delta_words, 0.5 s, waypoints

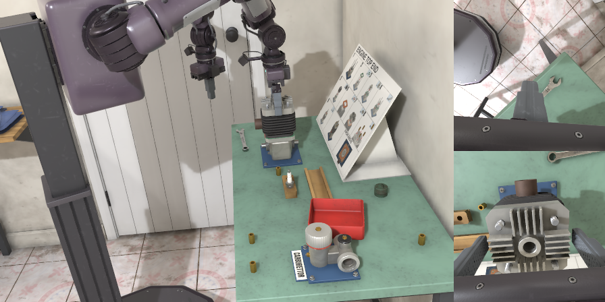R 84 576 1358, 0 100 0, 0 0 100, 110. L -123 605 1561, 0 100 0, 78 0 63, 0. Base. Camera 755, -5 47 88, 99 11 0

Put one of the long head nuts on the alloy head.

R left 4 up 60 near 15 cw 6 L right 0 tipaway 0 open 1 B500500500
